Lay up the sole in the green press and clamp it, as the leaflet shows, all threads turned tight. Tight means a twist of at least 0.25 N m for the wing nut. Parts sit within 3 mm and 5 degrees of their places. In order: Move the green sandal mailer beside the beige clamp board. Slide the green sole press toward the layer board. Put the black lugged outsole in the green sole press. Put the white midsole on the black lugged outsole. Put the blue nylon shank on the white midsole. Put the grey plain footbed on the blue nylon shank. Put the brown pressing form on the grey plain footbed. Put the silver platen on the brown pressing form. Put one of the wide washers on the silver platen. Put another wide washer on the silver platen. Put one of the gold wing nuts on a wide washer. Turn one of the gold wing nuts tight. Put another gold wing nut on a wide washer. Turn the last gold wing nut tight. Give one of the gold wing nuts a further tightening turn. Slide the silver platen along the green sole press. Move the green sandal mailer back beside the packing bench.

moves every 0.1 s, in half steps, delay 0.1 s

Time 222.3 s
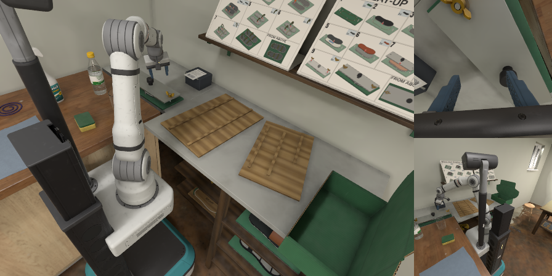C542 R448642528501591541404512476066e445557416

R441516551536532521500
R455512539526520517500
R477506519515510510500
hold
R498500500502500500500
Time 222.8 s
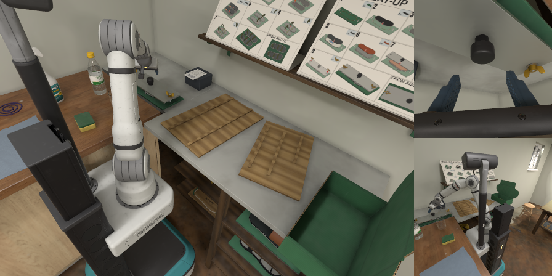C542 R436645540501577564400500502066e441558419

hold
hold
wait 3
R500502500
hold
hold
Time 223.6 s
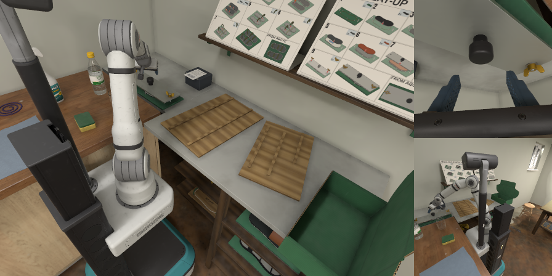C542 R435645540501576565400500502066e441558419

hold
R500514500
R500532502
R500544502
R500544502
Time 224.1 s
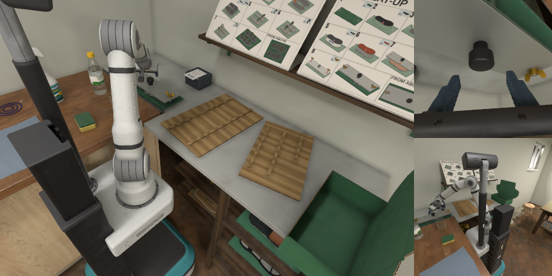C542 R435650540501576565400500502066e441558420

R500542502
R500536502
R500522502
hold
hold
